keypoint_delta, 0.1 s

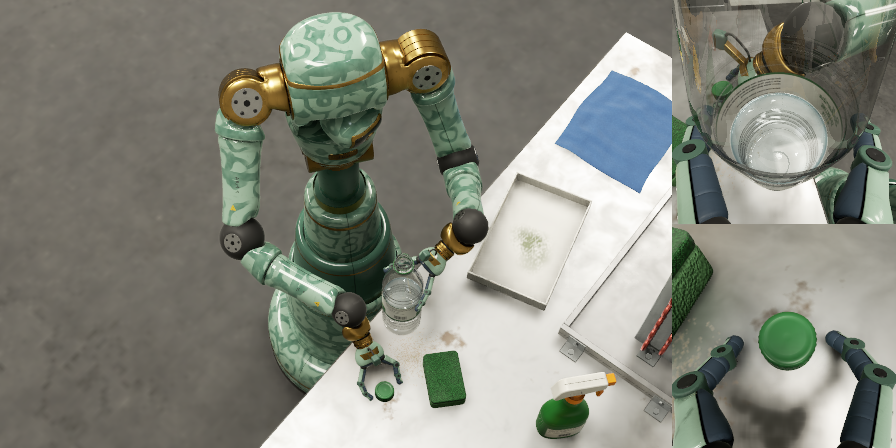R 15 1804 639, 37 64 -67, -87 0 -49, 53, tips 0 -32 96, 0 32 97. L 55 1682 792, -73 47 -50, -56 0 83, 83, tips 0 50 96, 0 -49 97. Camera 2766, -4 87 49, 100 4 0

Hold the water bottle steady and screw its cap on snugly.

R500500500503500502496500497t500500500i500500500 L500500500
